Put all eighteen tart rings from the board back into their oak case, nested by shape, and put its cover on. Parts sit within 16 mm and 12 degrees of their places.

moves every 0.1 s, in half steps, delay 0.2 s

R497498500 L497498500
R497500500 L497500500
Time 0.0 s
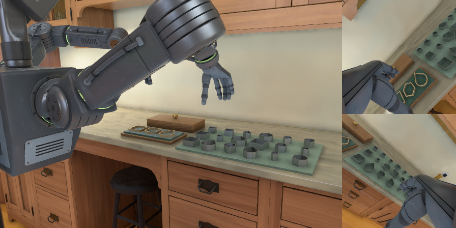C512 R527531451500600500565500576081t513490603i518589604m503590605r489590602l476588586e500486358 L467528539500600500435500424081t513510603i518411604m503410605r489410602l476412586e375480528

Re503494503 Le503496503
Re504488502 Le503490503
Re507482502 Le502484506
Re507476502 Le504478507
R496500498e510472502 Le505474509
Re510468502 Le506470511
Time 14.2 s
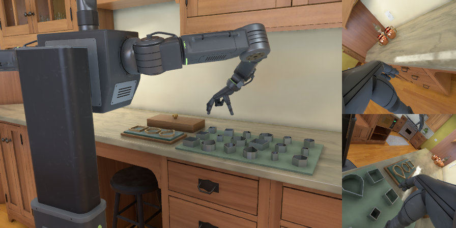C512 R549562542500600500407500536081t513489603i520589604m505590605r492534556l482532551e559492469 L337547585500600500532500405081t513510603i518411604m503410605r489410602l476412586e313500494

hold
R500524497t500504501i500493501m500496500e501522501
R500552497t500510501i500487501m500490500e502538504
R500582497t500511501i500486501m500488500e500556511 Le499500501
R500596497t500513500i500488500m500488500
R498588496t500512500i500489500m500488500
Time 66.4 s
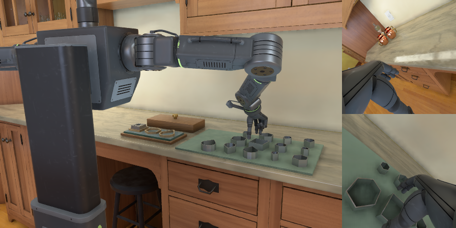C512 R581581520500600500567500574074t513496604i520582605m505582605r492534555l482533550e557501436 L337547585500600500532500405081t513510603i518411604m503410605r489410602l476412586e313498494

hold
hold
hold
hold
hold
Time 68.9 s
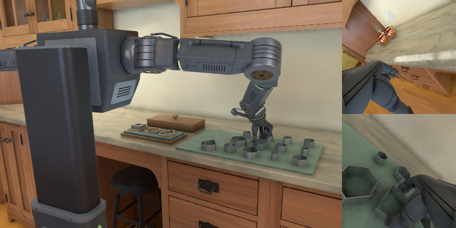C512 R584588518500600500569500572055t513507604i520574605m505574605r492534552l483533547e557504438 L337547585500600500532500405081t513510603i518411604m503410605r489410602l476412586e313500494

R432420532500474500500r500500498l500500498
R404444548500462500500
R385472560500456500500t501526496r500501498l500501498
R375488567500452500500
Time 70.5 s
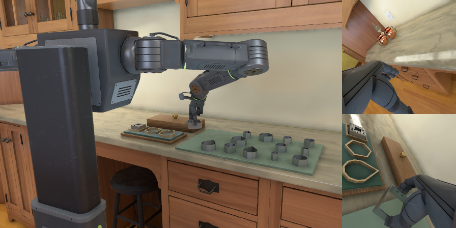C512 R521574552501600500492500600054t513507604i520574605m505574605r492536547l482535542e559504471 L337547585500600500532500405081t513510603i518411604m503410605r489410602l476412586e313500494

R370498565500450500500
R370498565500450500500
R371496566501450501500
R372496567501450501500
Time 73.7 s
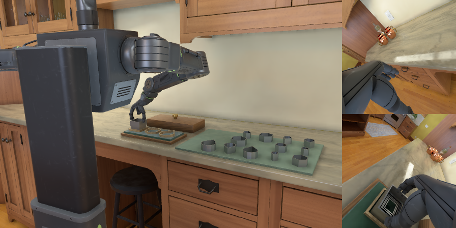C512 R455579588501600499416501554054t513507604i520574605m505573605r492536547l482535542e522511524 L336547586500600500532500405081t513510603i518411604m503410605r489410602l476412586e313499494

hold
hold
hold
hold
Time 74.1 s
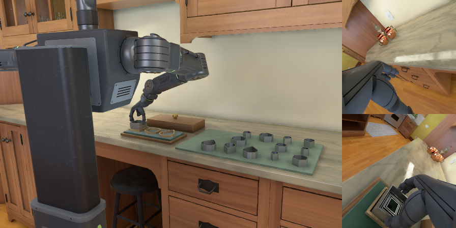C512 R455581588501600499416501554054t513507604i520574605m505573605r492536547l482535542e521512524 L336547586500600500532500405081t513510603i518411604m503410605r489410602l476412586e313499494

R501500496500504500500
R501502496
R501504496501504501500
R500508497
R501512499
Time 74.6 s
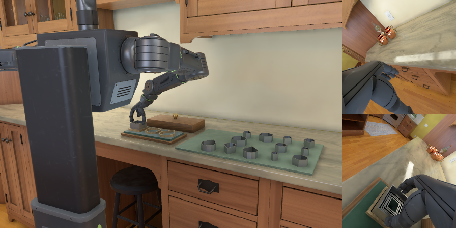C512 R455582588501600499416501555054t513507604i520574605m505573605r492536547l482535542e521512524 L336547586500600500532500405081t513510603i518411604m503410605r489410602l476412586e313499494

R501514499
R503512497t500526496i500487499
R501508496
R501504496
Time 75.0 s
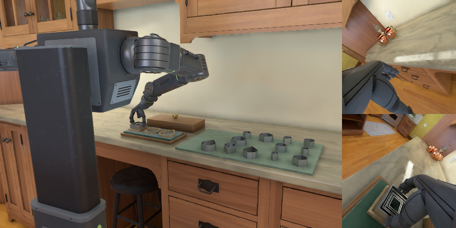C512 R455584588500600500417500556054t513507604i520574605m505573605r492536547l482535542e521513524 L336547586500600500532500405081t513510603i518411604m503410605r489410602l476412586e313499494

hold
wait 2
R500500497t500513499i500493500m500494499
Rt501500500i500499500m500499500
Rt500499500i500501500m500501500
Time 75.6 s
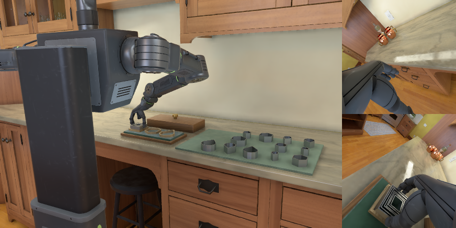C512 R455585588500600500417500556055t512506604i520573605m505574605r492536547l482535542e521514523 L336547586500600500532500405081t513510603i518411604m503410605r489410602l476412586e313499494

Rt500499500i500502500m500502500
Rt500499500i500502500m500502500
Rt500498500i500503500m500503500
Rt500492500i500506500m500506500r500500501l500499503
Rt500494500i500504500m500504500r500498505
Rt501497500r500499504l501498505
Rl500499502
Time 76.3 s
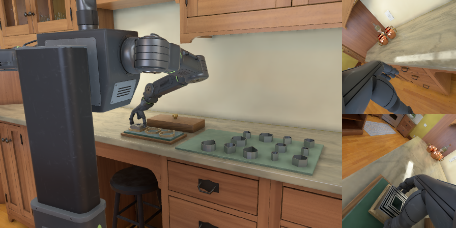C512 R455585588500600500417500556064t512501604i520578605m505578605r492536547l482535543e521514523 L336547586500600500532500405081t513510603i518411604m503410605r489410602l476412586e313499494

Rr500500502l500500501
R500496497l500500501
R503484497r500500502
R505462494500502500500
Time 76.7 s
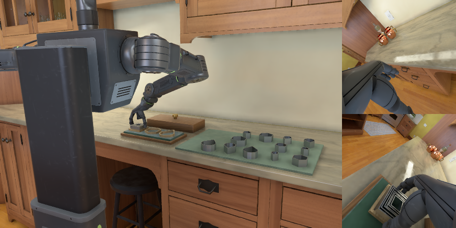C512 R455585588500600500417500556070t513498604i520580605m505580605r492535552l482533547e521515523 L336547586500600500532500405081t513510603i518411604m503410605r489410602l476412586e313499494

R528450482500506500500t500506500i500494500m500494500r500499503l501500503e532458489
R561454464500514500500t500512500i500488500m500489500e561446469
R595468444500520500500t500512500i500488500m500488500e584450447
R616484433500524500500t500501500i500499500m500499500e595458430 Le500506503
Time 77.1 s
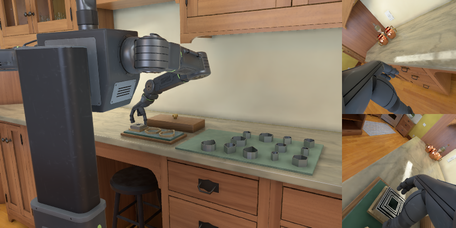C512 R457580586500600500418500557064t513501604i520577605m505578605r492534555l482533549e523511523 L336547586500600500532500405081t513510603i518411604m503410605r489410602l476412586e313499494

R624492427500526500500t500507500i499497500m500497500r500500499l500500499e594466418
R626498426500528500500t500501500i500497500m500498500r500501500l500499500
R626498426500528500500t500504500i500495500m500495500
R626498426499528501500t500502500i500499500m500499500
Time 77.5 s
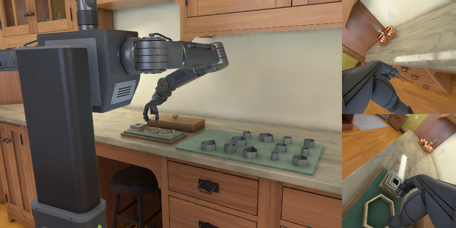C512 R473577578500600501425500566051t513508605i520571605m505571605r492533556l482533550e537504513 L337547585501600500532500405081t513510603i518411604m503410605r489410602l476412586e313500494

R627500424497528500500t500512499i499495500m500495499r500500499l500501499e568486391
R627500424497528500500t500501500i500499500m500498500r500499500l500501500
R627500424499528499500t500505499i500496499m500496499
R627502424499526499500t500496500i500501500m501500500
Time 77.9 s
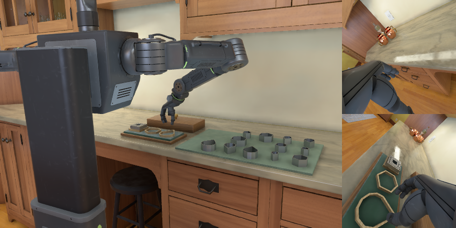C512 R495577565500600501438499578036t513517604i520565605m505566605r492534555l482533550e550501496 L336547586501600500532500405081t513510603i518411604m503410605r489410602l476412586e313500494

R627502424500526500500i500501500
R629502426500528500500m500501501
R629502426500528500500e518498383
R627500427499528499500e510496392
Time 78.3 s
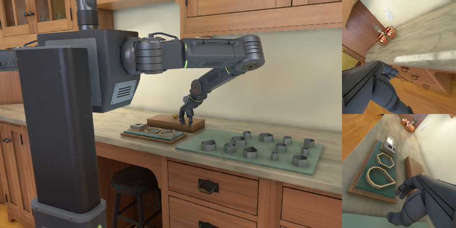C512 R516577553500600501450499587037t513515604i520565605m506565605r492533556l482533550e558500476 L336547585501600500532500405081t513510603i518411604m503410605r489410602l476412586e313500494

R626500426499528499500e503498394
R626500426497528500500e497502400
R624500427500528500500
R624500427500528500500
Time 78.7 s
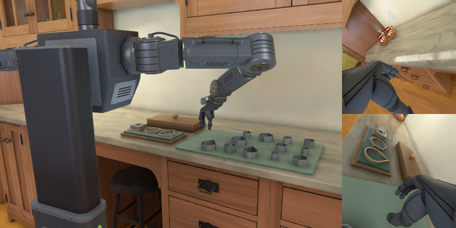C512 R536577541500600501465500594039t513514604i520565605m505565606r492533556l482533550e560500457 L337547585500600500532500405081t513510603i518411604m503410605r489410602l476412586e313500494

R626500426500528500500
R626500426499526499500
R624500427499526499500
R624500427499528499500
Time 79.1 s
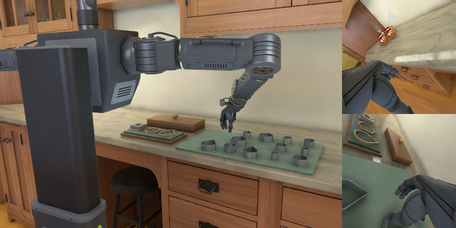C512 R557577530500600501480499598039t513514604i520565605m505565606r492533556l482533550e558501442 L337547585500600500532500405081t513510603i518411604m503410605r489410602l476412586e313500494

R624500427500528500500
R626498429500528500500
R626498429500528500500
R626500429499528499500
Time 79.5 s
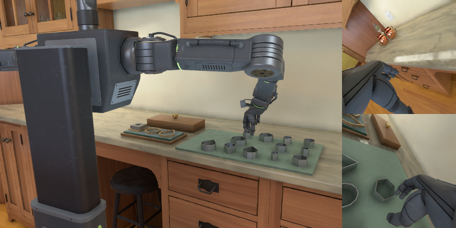C512 R577577518499600500495500600039t513514604i520565605m505565606r492533556l482533550e556502433 L337547585500600500532500405081t513510603i518411604m503410605r489410602l476412586e313500494

R626502429500526497500
R624510427500526497500
R618516432500524497500
R609522438500520497500
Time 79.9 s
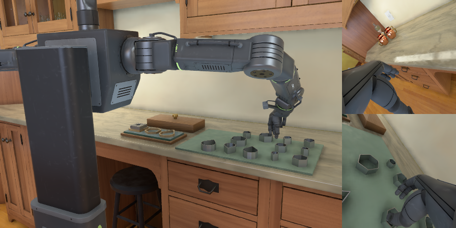C512 R597577506499600500510500600039t513514604i520565605m505565606r492533556l482533550e555502431 L337546585500600500532500405081t513510603i518411604m503410605r489410602l476412586e313500494

R590522450500516497500
R569520463499512499500
R544514476499508499500
hold
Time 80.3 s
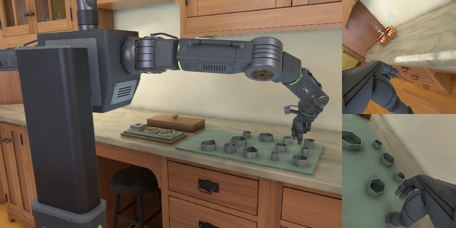C512 R615581496500600501521499598039t513514604i520565605m505565606r492533556l482533550e557504436 L337546585500600500532500405081t513510603i518411604m503410605r489410602l476412586e313500494

hold
hold
hold
hold
hold
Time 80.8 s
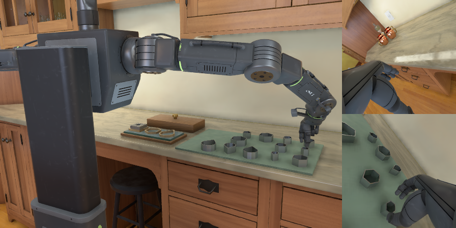C512 R619582494500600500523500597039t513514604i520565605m505565606r492533556l482533550e558505440 L337546585500600500532500405081t513510603i518411604m503410605r489410602l476412586e313500494

R497500500
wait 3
R499510499
R500522494
R501530496
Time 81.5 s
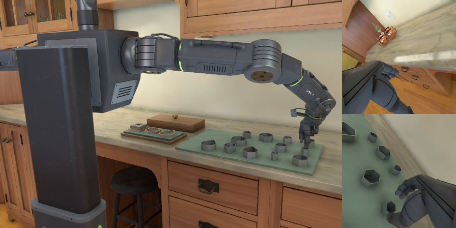C512 R619582494500600500523500597039t513514604i520565605m505565606r492533556l482533550e558505440 L337546585500600500532500405081t513510603i518411604m503410605r489410602l476412586e313500494

R500530497t500503500i500498500m500497500
R499524499t500508500i500492500m500491500
R499514499t500512500i500488500m500488500
R499508499t500508500i500491500m500492500
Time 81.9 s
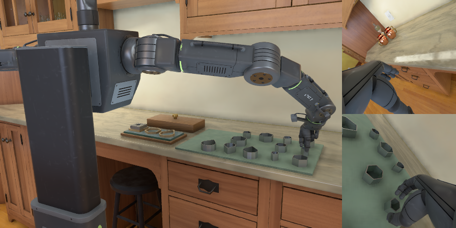C512 R619587494500600500523500597036t513515604i520564605m505564606r492533556l482533550e558507442 L337546585500600500532500405081t513510603i518411604m503410605r489410602l476412586e313500494

Rt500506499i500498500m500497499r500501499l500500499
Rt501514496i499496498m500494497r500500498l500500498
Rt502522492i499491497m500490495r500500497
Rl501500498
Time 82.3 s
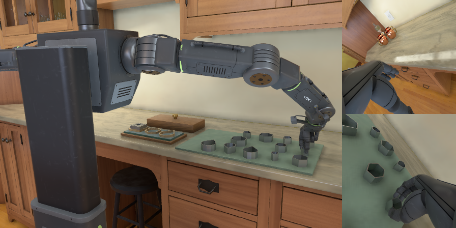C512 R619588494500600500523500597022t513521605i520556606m505556606r492533555l482533550e558508443 L337547585500600500532500405081t513510603i518411604m503410605r489410602l476412586e313500494

Rt502522492i499488496m499488495r500500498l501500498
R499486499r500500498
R499464499r500500498l500500498
R486438506t501518494i498491498m500490496r500500498l500500498
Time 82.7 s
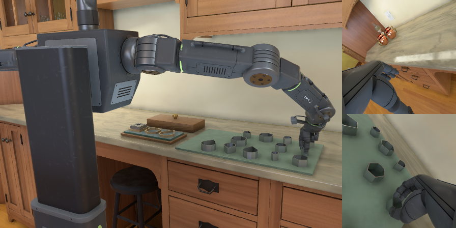C512 R619588494500600500523500597019t513524604i520556605m505556605r492533552l483533547e558508443 L337546585500600500532500405081t513510603i518411604m503410605r489410602l476412586e313500494

R463418520t500514496i498494499m501491497r500500498
R433422534500498500500t501515495i498493498r500500498l500500498
R406442549t501518494i498491497m501489496
R388466560501496499500t501520493i498490497m500488495r499501498
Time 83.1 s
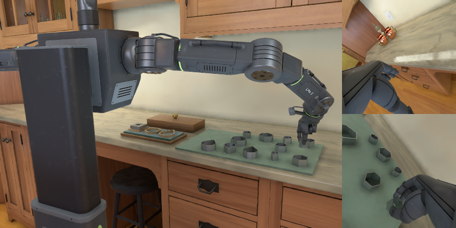C512 R616579495500600500523500597019t513524604i520555605m504556605r492533550l482533545e557504438 L337546585500600500532500405081t513510603i518411604m503410605r489410602l476412586e313500494

R377484569t501521492l500501499
R373492570501494501500
R371496569r500501499
R371498569501494501500
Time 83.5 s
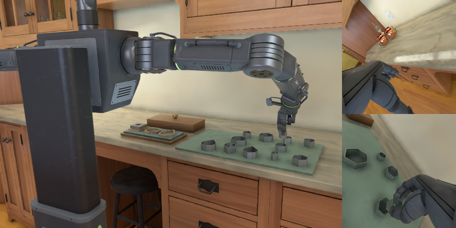C512 R601574504501600499522500598018t513524604i520555605m505556605r492534548l482534544e554502428 L337546585500600500532500405081t513510603i518411604m503410605r489410602l476412586e312500494

R371498569
R371498569501496501500
R371498569501496501500
R371498569501496501500
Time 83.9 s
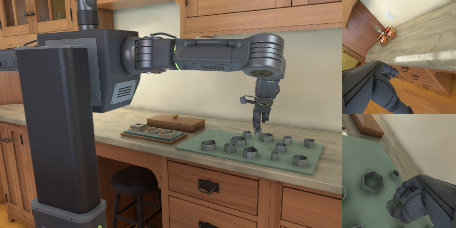C512 R578574516501600499519500598018t513525604i520555605m505556605r492535547l482534543e554501428 L337546585500600500532500405081t513510603i518411604m503410605r489410602l476412586e313500494

R371500569501496501500
R372500567501496501500
R374498569501496501500
R372498567501496501500
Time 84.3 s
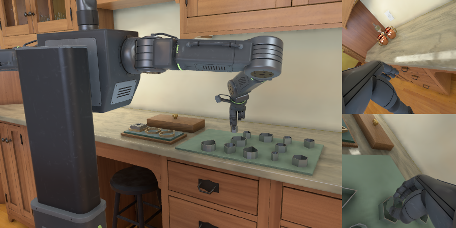C512 R558574528501600500517500599018t513525604i520555605m505556605r492535547l482534543e556503434 L337547585500600500532500405081t513510603i518411604m503410605r489410602l476412586e313500494

R372498567501496501500e512520599
R372498567501496501500e507520610
R374500566501496501500e502520616
R375498567500496500500t500520493r500501500l500501499
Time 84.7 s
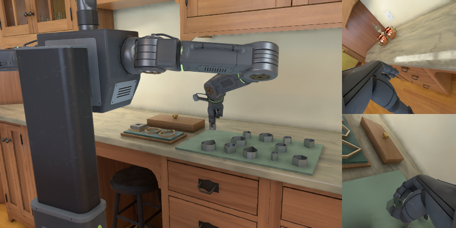C512 R537574539500600500515500599018t513525604i520555605m505556605r492535547l482534543e559506447 L337547585500600500532500405081t513510603i518411604m503410605r489410602l476412586e313500494

R374498566500496500500
R374498566500496500500
R374498566501496501500e463528632
R372498564501496501500e453526631
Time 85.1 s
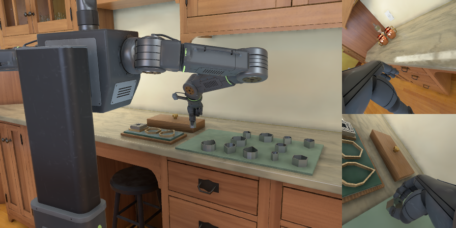C512 R517574551500600500513500599018t513524604i520555605m505556605r492535547l482535543e559509467 L337547585500600500532500405081t513510603i518411604m503410605r489410602l476412586e313500494

R374498566503494500500e441526628
R374498566e433526623
R375500564e424524618
R386500558500496500500e423518604
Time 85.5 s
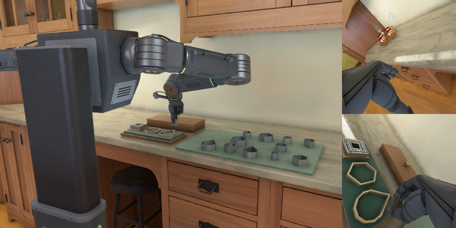C512 R496574562500600500510500599018t513524604i520555605m505556605r492536547l482535542e552514488 L336547586500600500532500405081t513510603i518411604m503410605r489410602l476412586e313500494

R403504549e430514585
R425510537
R449516523501498501500
R469516513
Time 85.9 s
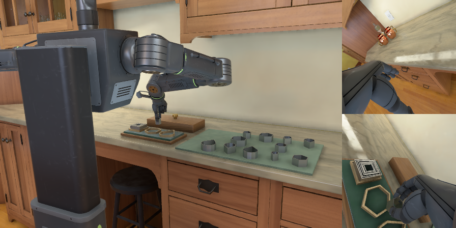C512 R478575572501600499508501600018t513524604i520555605m505556605r492536547l482535542e541517506 L336547586500600500532500405081t513510603i518411604m503410605r489410602l476412586e313500494

R487512505t499517494i499492497m500490496r500501499
Rt499514496i499493498m500491497
hold
hold
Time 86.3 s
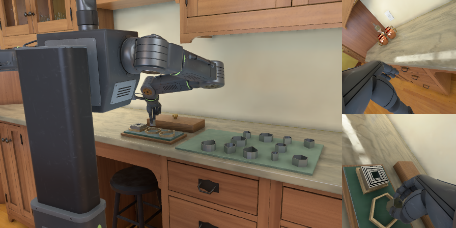C512 R473577575500600500508500600018t513524604i520555605m505556605r492536547l482535542e535519511 L336547585500600500532500405081t513510603i518411604m503410605r489410602l476412586e313500494

hold
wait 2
R504498496
hold
hold
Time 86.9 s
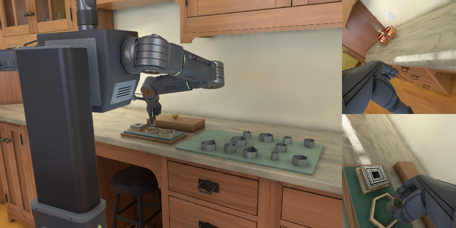C512 R473577575500600500508500600019t512523604i520554605m505556605r492536547l482535542e535520511 L336547586500600500532500405081t513510603i518411604m503410605r489410602l476412586e313500494

hold
hold
R500506497501494499500
R500516497503488497500
R499524499501484496500
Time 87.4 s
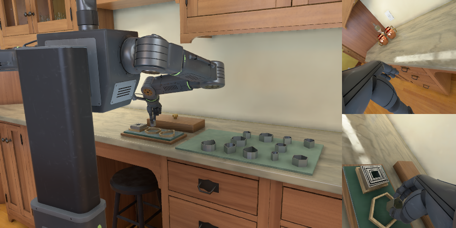C512 R473577575500600500507500600019t512523604i520554605m505556605r492536547l482535542e535520511 L336547586500600500532500405081t513510603i518411604m503410605r489410602l476412586e313500494

R499526499501482496500
R499528499
R500526497500492500500
R501522496
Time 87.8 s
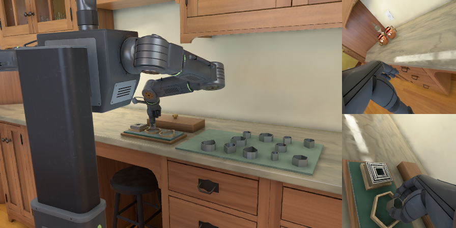C512 R473580575502600501500499600019t512523604i520554605m505556605r492536547l482535542e535521511 L336547586500600500532500405081t513510603i518411604m503410605r489410602l476412586e313500494

R503516497
Rt501515495i499494498m501492497
hold
hold
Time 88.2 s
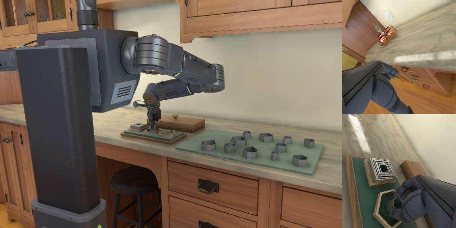C512 R473585575502600501497500600019t512523604i520554605m505556605r492536547l482535542e535523510 L336547586500600500532500405081t513510603i518411604m503410605r489410602l476412586e313500494

R500500497
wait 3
Rt501512497i499496499m499494498
Rt500504499i500499499m500498499
R501500496t500499500i500501500m500501500
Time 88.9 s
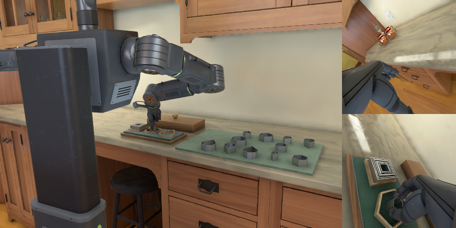C512 R473585575502600501497500600019t512524604i520555605m506556605r492536547l482535542e535523510 L336547586500600500532500405081t513510603i518411604m503410605r489410602l476412586e313500494

Rt500499500i500501500
Rt500498500i500502500m500502500
Rt500498500i500502500m500502500
Rt500494500i500505500m500506500r500499501l500499501
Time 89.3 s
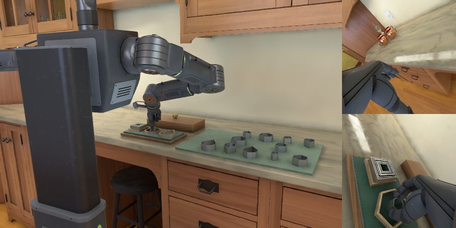C512 R473585575502600501497500600022t512522604i520556605m506557606r492536547l482535542e535523510 L336547586500600500532500405081t513510603i518411604m503410605r489410602l476412586e313500494

Rt500495500i500505501m500505500l501498502
Rm500503500r500499504l500499503
Rr500499503l501498504
R501498499r500499506l500499505
hold
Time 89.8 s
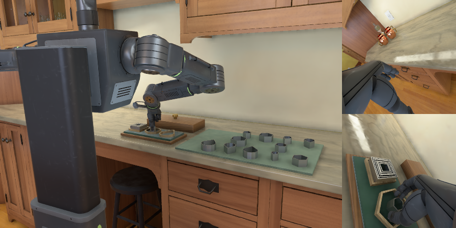C512 R473585575502600501497500600032t512517604i520561605m506563606r492535548l482534544e535523510 L336547586500600500532500405081t513510603i518411604m503410605r489410602l476412586e313500494

R501492499r500499504
R504472496l500500501
R515452495500500503500t501497501i500503500m500502500l500500501e518468495
R552450485499500504500t501494501i500506500m500506500e544458470
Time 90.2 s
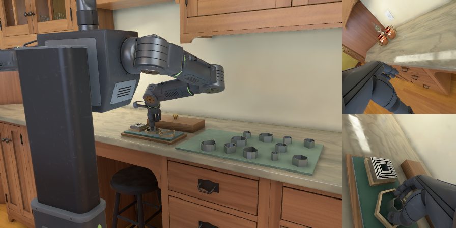C512 R473585575502600501497500600034t512516604i520562606m506563606r492534554l482533549e535523510 L336547586500600500532500405081t513510603i518411604m503410605r489410602l476412586e313500494

R593460479499502504500
R625476471t500496500
R639488468
R646496466500502500500e564472404
